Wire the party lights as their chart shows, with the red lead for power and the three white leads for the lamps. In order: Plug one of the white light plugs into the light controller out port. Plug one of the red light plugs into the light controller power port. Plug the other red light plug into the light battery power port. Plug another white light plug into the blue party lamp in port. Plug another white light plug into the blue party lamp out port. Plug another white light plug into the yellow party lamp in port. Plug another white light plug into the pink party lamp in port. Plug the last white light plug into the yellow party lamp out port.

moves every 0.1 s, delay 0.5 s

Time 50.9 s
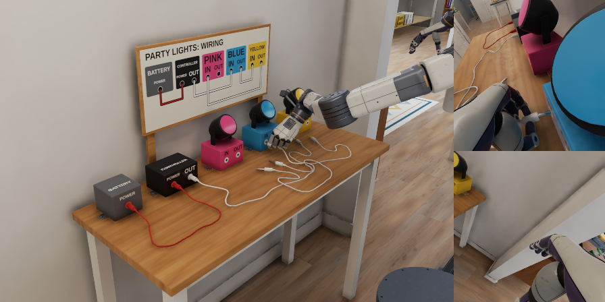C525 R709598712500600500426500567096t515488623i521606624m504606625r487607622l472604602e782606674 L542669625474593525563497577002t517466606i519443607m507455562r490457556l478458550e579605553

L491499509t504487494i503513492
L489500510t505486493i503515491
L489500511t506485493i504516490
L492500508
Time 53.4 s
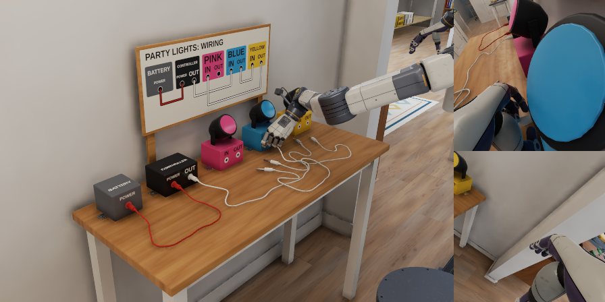C525 R709598712500600500426500567096t515488623i521606624m504606625r487607622l472604602e782606674 L538668629474593525563497577017t516476607i517430607m507456568r490459559l478461554e579603558

L537500514500516500500r500500502l500500502
L531502516500518500500i500501500l500500502
L527503517500519500500e500499503
L526503518500519500500e500498504
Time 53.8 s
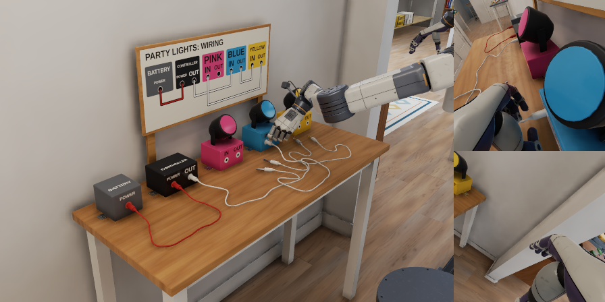C525 R708598712500600500426500567096t515488623i521606624m504606625r487607622l472604602e782606674 L546661628474593526564497577018t517476606i517430607m507456573r490459564l478460556e578601555

L526503518500519500500l501501501e501499504
L526503517501518499500e501500503
L520502513501514500500
L514501509500509500500
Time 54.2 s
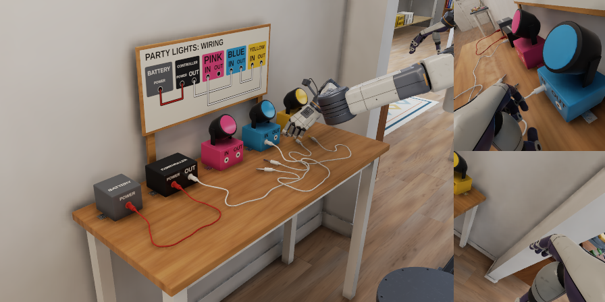C525 R709598712500600500426500567096t515488623i521606624m504606625r487607622l472604602e782606674 L561660634479593531579497562017t517476606i517430607m507457574r490460566l478460558e578603554

L507500505500505500500
hold
hold
L496506502500499500500t500498500i500502501
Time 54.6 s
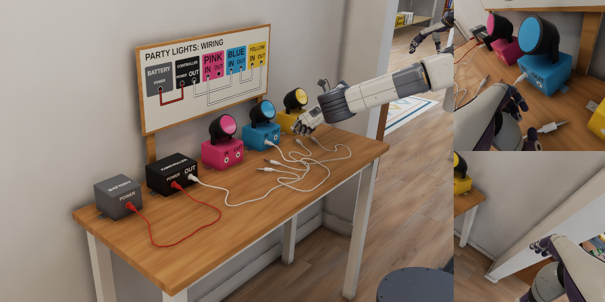C525 R709598712500600500426500567096t515488623i521606624m504606625r487607622l472604602e782606674 L572661641488593535592497538017t517476606i517431607m507457574r490460566l479461560e579602556

L492512504500498500500i500502500l500500499
L489519506500497500500t500499500i500500501l500499500
L488523507500497500500t500496499i500503499m500500499r500500499l500500499
L490523507500497500500t500499500i500501500m500499500r500501500l500500501
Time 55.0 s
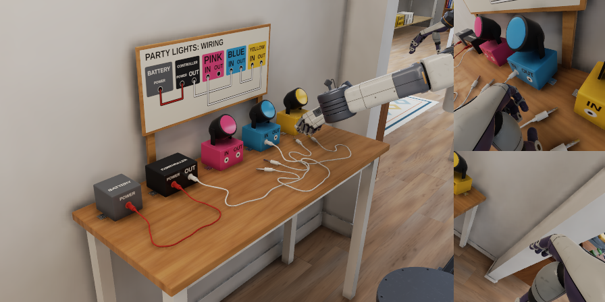C525 R709598712500600500426500567096t515488623i521606624m504606625r487607622l472604602e782606674 L576662644491593536595497530017t517476606i517431607m507457574r490460566l479461560e579602557

L492521505i500500499r500501500e505505507
L496517502i500499500r500500501
L498513500r500499500
Ll500500499
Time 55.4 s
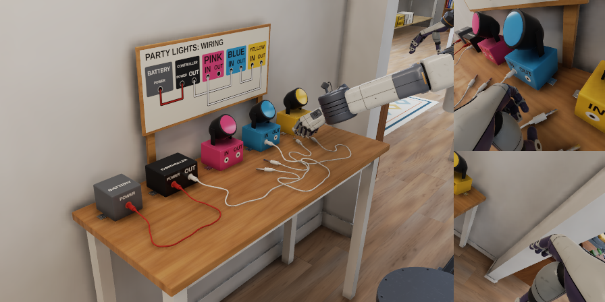C525 R709598712500600500426500567096t515488623i521606624m504606625r487607622l472604602e782606674 L573666645490593536595497532015t517474606i517432608m507457574r490460566l479461559e580604558

L500502500
hold
hold
Lt500495500i500504501
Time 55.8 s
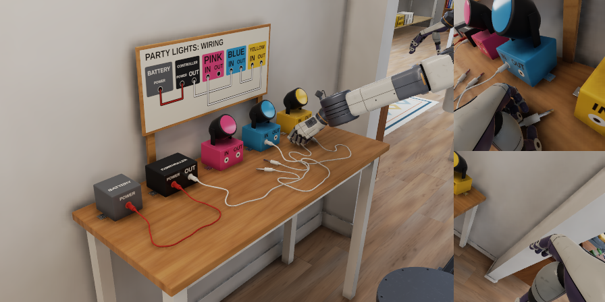C525 R709598712500600500426500567096t515488623i521606624m504606625r487607622l472604602e782606674 L570675647489593536594497535014t517473606i517433607m507456574r490460566l479461560e583607561

hold
Li500504501
Li500505500
Lt500499500i500505500
Lt500502500i500505500
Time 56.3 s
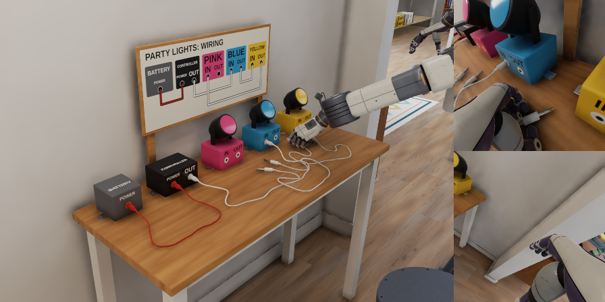C525 R709598712500600500426500567096t515488623i521606624m504606625r487607622l472604602e782606674 L570676647489593536594497535014t517473606i517433607m507456574r490459566l479461559e583608561

Lt500504500i500505500
Lt501494497i501506497m500500499r500500499
Lt502485494i503511494m500500497r500500497l501500498
Lt502480490i503514490
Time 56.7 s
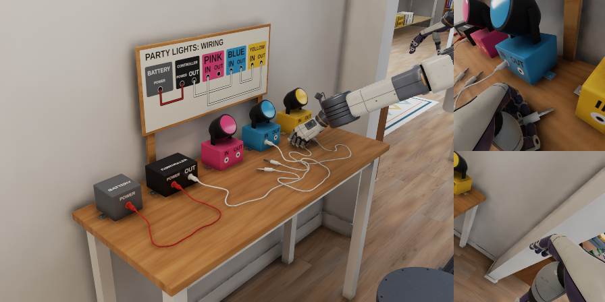C525 R709598712500600500426500567096t515488623i521606624m504606625r487607622l472604602e782606674 L570676647489593536594498535005t517468606i518439608m507456574r490459566l479461559e583608561

L500495500t501487495i501510494m500500497r500500497l501499497
L500487499t501492497i499508496m500500497r500500497
L500483498t501495498i500507497m500500497r500500497l501500498
L501485497i501506497m500500497r500500497l500500498
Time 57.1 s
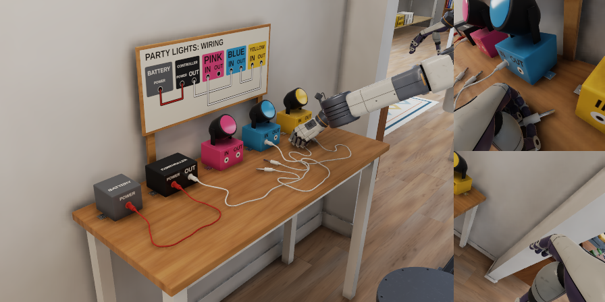C525 R709598712500600500426500567096t515488623i521606624m504606625r487607622l472604602e782606674 L570677647489593536594497535003t517468606i519444607m507456573r490459566l479461559e583608561

L500488494500497500500m500500497r500500497l500500498
L499490491500493500500t501495497i501505497m500500497l500500498
L497493488500489500500m500500497r500499497l500499498
L494496486500485500500t501496498m500500497l500499498e500500501
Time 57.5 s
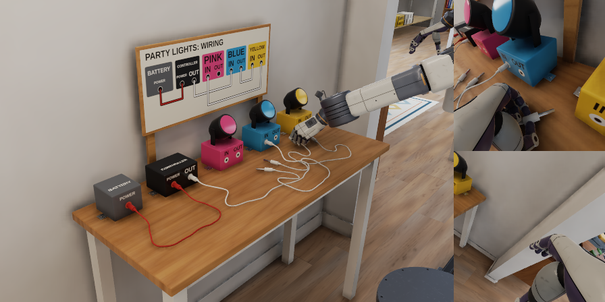C525 R709598712500600500426500567096t515488623i521606624m504606625r487607622l472604602e782606674 L570673647489593536594497535001t517466606i519443607m507456569r490459562l479460556e583607561

L492499485500482500500m500499498e501501502
L491499486500482500500r499499499l500499499e503503503
L490500485500482500500m500499499e503504501
L486501484500482500500r499499499l500499499e502503500
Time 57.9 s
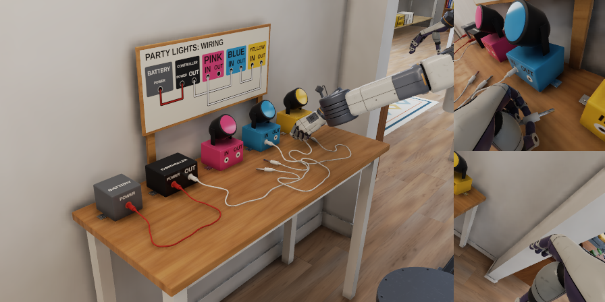C525 R709598712500600500426500567096t515488623i521606624m504606625r487607622l472604602e782606674 L570668644487593535591497541002t517466606i518443607m507456566r490460559l479460553e581606559

L482502484500486500500e500502497
L481504487500492500500e498500494
L484504491
L492502496500499500500
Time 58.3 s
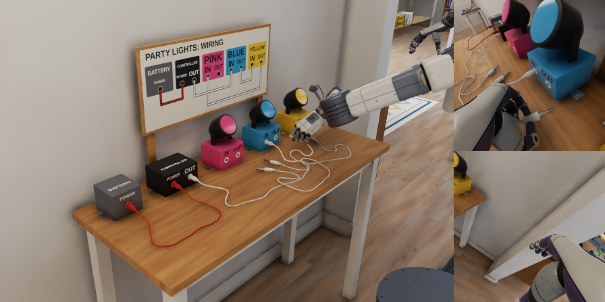C525 R709598712500600500426500567096t515488623i521606624m504606625r487607622l472604602e782606674 L566668638479593531578497562002t518466606i518443607m507455563r490458557l478459552e582606559

hold
hold
L500500500
hold
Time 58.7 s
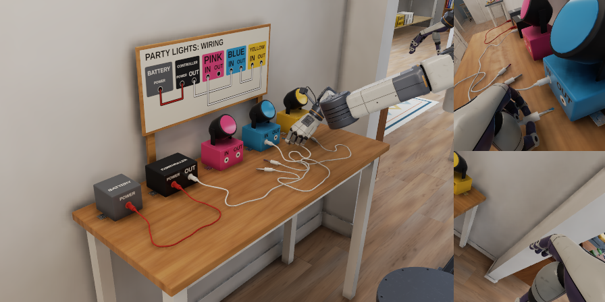C525 R709598712500600500426500567096t515488623i521606624m504606625r487607622l472604602e782606674 L559669632474593527567497574002t518466606i518443607m507455563r490458556l478458551e582607558

L497500502
L493500506499500499500
L491500508
L492500507
L493500506
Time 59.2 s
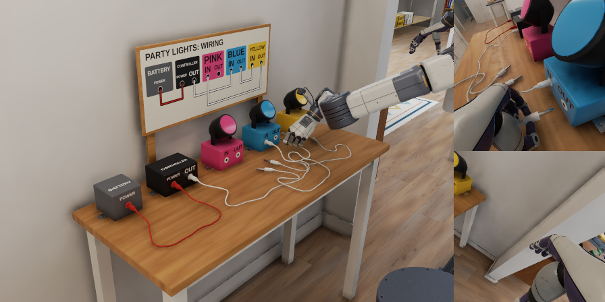C525 R709598712500600500426500567096t515488623i521606624m504606625r487607622l472604602e782606674 L558669631474593527567497574002t518466606i518443607m507455563r490458556l478458551e581607557

L494500506
L496500504
hold
hold
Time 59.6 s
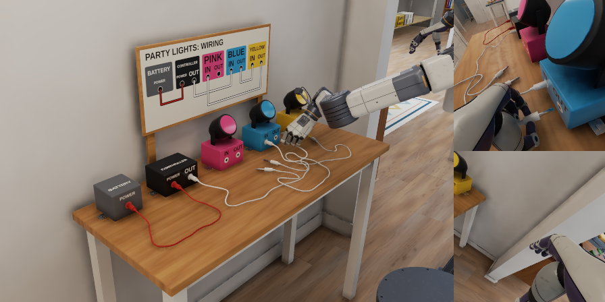C525 R709598712500600500426500567096t515488623i521606624m504606625r487607622l472604602e782606674 L556669633475593526567497575002t518466606i518443607m507455563r490458556l478458551e582607559

L500500500
hold
L499500500t500495497i501506497r500499500
L497500502500499500500t500494496i502508496
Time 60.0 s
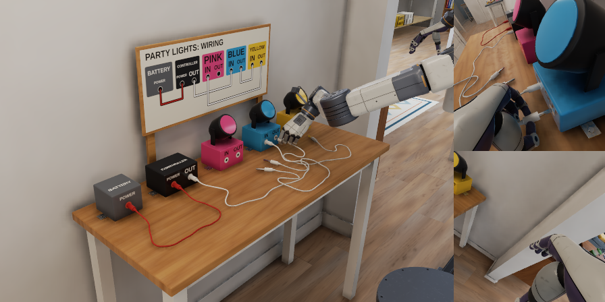C525 R709598712500600500426500567096t515488623i521606624m504606625r487607622l472604602e782606674 L553669635475593526567497574002t518466606i518443607m507455563r490458556l478458551e582606561

L495500505500498500500t500493497
L495500506500498500500t500492497i501509496
L494500507500498500500t501492496i501510495
L492499508500498500500t502490495i502511494
L492500508500498500500t503488494i503513493
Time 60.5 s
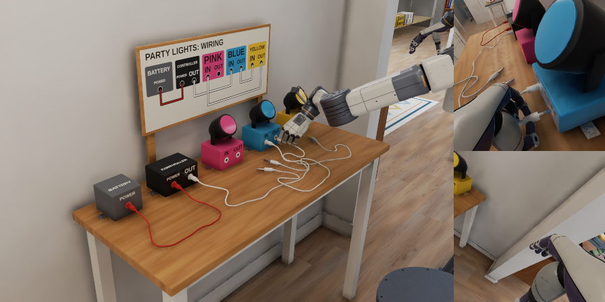C525 R709598712500600500426500567096t515488623i521606624m504606625r487607622l472604602e782606674 L553669635475593526567497575002t518466606i518443607m507455563r490457556l478458551e582606561

L492500508500498500500t503486493i503514491
L491500509t504485492i503516490
L489500511t505484491i504517489
L489501511
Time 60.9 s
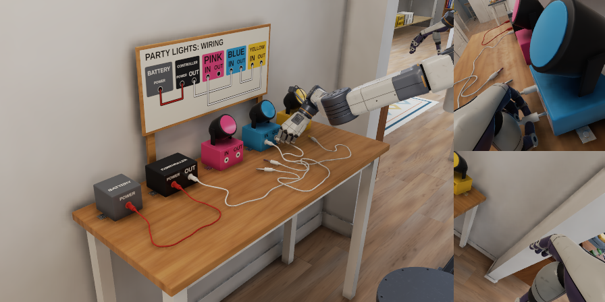C525 R709598712500600500426500567096t515488623i521606624m504606625r487607622l472604602e782606674 L551669637474593525564497577002t516466606i519443607m507455563r490457556l478458551e583606564

hold
L495499504t505483491i504517490
L498500501500503500500e496496496
L502500497500506500500e493496489
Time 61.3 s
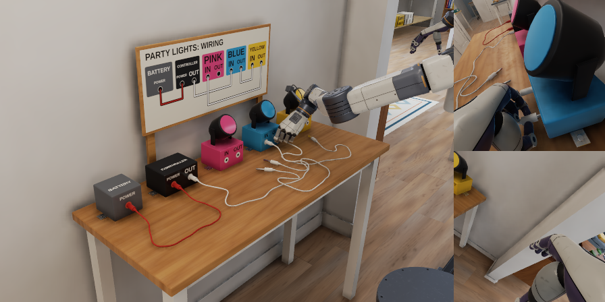C525 R709598712500600500426500567096t515488623i521606624m504606625r487607622l472604602e782606674 L549669639473593525562497578001t515465605i519443607m507455563r490457556l478458551e585606568

L503500497
hold
L502500499500501499500t502487493i503513493
Lt502486492i503513492
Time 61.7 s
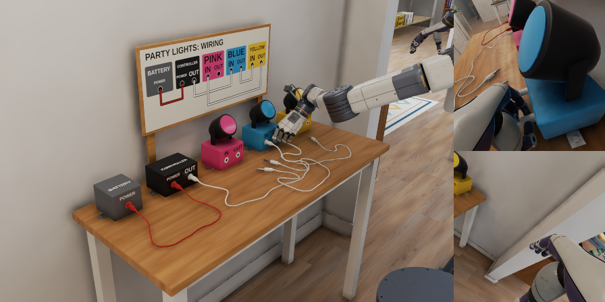C525 R709598712500600500426500567096t515488623i521606624m504606625r487607622l472604602e782606674 L548669640473593525563497578001t515465605i519443607m507455563r490457556l478458551e585606569

Lt502484491i503515491
L501500500t501492496i502508496
L500500501t499500500i500501500
L499499502t500502500i499498500
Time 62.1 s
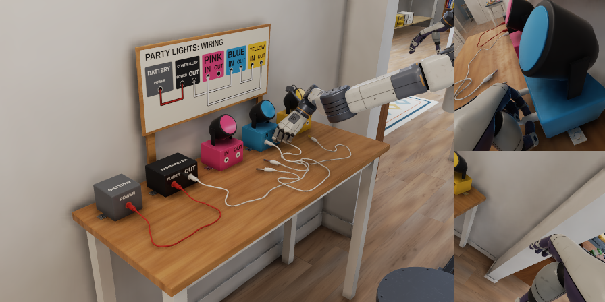C525 R708598712500600500426500567096t515488623i521606624m504606625r487607622l472604602e782606674 L549669639474593526566497575001t517465606i519443607m507455563r490457556l478458551e583605566

Lt500505501i499496499
Lt500511500i499489499m500501503r500501502l500501501
Li498488499m500501506r500503503l501503503
L501496499t500505500i499492500r500502506l500501504
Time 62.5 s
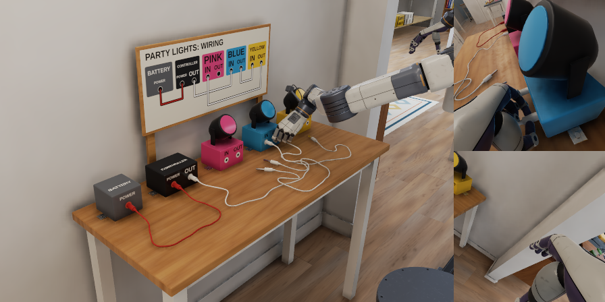C525 R708598712500600500426500567096t515488623i521606624m504606625r487607622l472604602e782606674 L549669639475593526567497574001t517465606i519443608m507455563r490457556l478458551e583605566

L502489498i500498500m500500506r500501504l500501503
L509483497m499500505l500499504
L521481497m499501505r500500502l501501504
L533484499500502500500r500500502l501501504
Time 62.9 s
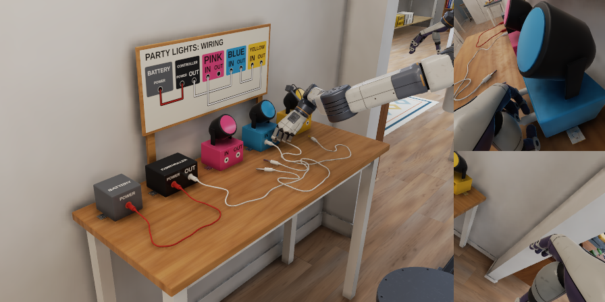C525 R709598712500600500426500567096t515488623i521606624m504606625r487607622l472604602e782606674 L548669640475593526567497574016t516475606i517432607m507456565r490459558l478460552e583605566

L541489502500505500500r500500502
L544495506500509500500r500500502e502502502
L543500510500514500500r500500502e502502504
L540502512500516500500r500500502e503502504
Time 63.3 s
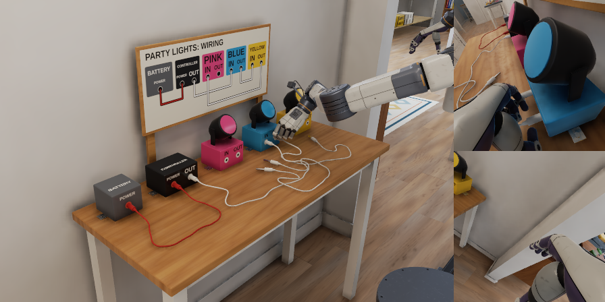C525 R709598712500600500426500567096t515488623i521606624m504606625r487607622l472604602e782606674 L551664639475593527567497574018t517476606i517430607m506456572r490460562l478460556e582604565

L539503513500517500500e504504505
L538503513500517500500e504503506
L536503512500517500500e504503506
L530502511501515500500e503502505
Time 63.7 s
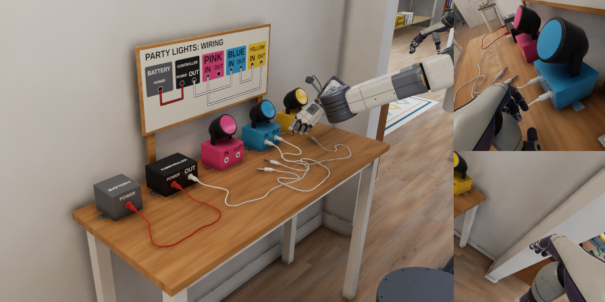C525 R709598712500600500426500567096t515488623i521606624m504606625r487607622l472604602e782606674 L568660641478593529574497568017t517476606i517430607m506457574r490460564l479461559e582605564

L523502508501511500500e503501505
L514501505500506500500
L506501502
L501501500500501500500
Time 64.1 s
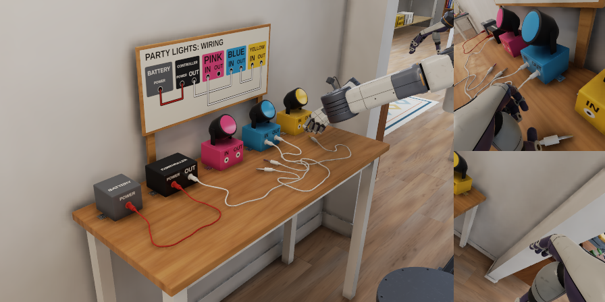C525 R709598712500600500426500567096t515488623i521606624m504606625r487607622l472604602e782606674 L584661646485593534588497548017t517476606i517430607m506457574r490460566l479461559e584606566

hold
hold
L496505503t501499500i500501500
L492512505500499500500t501495499i501505499m501500499r500500498l500500499
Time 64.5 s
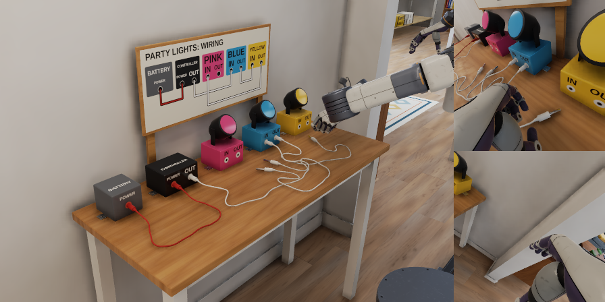C525 R709598712500600500426500567096t515488623i521606624m504606625r487607622l472604602e782606674 L593662649489593536593497536017t517476606i517430607m506457574r490460566l479461559e585606568

L489519508500498500500t500498499i500501500m501500500r500500499l500499500
L487522509500498500500t500494498i500505498m500500498r500500498l500499498
L489523508t500501500i500501500m500500501r500500501l500500501
L492521505500499500500t500497499i500504499m500500498r500500499l501500499
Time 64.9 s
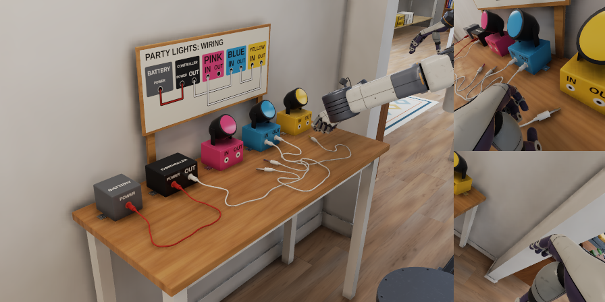C525 R709598712500600500426500567096t515488623i521606624m504606625r487607622l472604602e782606674 L593662649489593536594497535017t517476606i517430607m506457574r490460566l479461559e585606568

L496517502t500503502i500498502m500500502r500500502l500500501e504504502
L499513500t500502501e502502502
L500507500l500500501
hold
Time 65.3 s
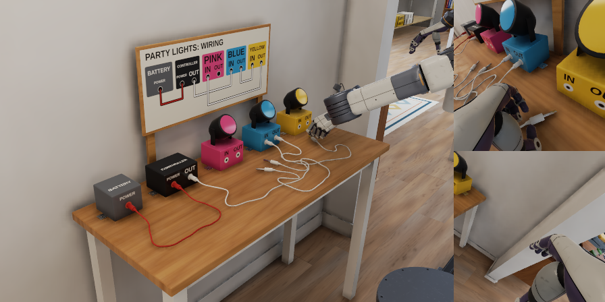C525 R709598712500600500426500567096t515488623i521606624m504606625r487607622l472604602e782606674 L588670652489593536593497537011t517471605i518434606m506457573r490460564l478460558e587609570

Li499499501
hold
Li499499501
Lt500495500i500504500
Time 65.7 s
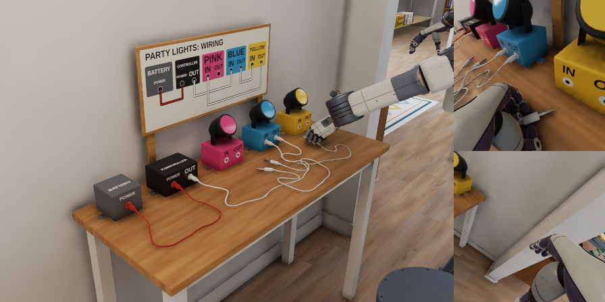C525 R709598712500600500426500567096t515488623i521606624m504606625r487607622l472604602e782606674 L587676653488593536593497538013t517473606i518433607m506457574r490460566l478461559e589611571

hold
Li500505500
Lt500498500i500504501
Li500504501
Lt500502500i500504500
Lt500504500i500505500
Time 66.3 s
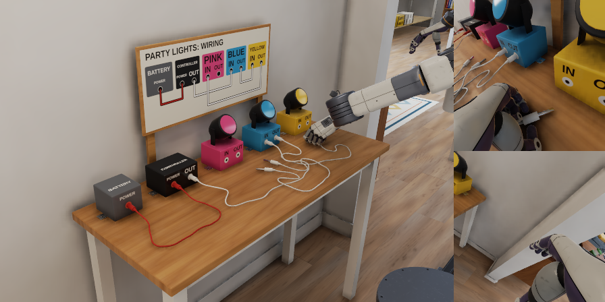C525 R709598712500600500426500567096t515488623i521606624m504606625r487607622l472604602e782606674 L587676653488593536593497538011t517471606i517434607m506457574r490460566l478461559e589611571

Lt501497499i501503499m500500499r500500499
Lt501489496i501508496m500500497r500500497l501500498
Lt502481492i503513492
L500496500t502485492m500500497r500500497l501500497
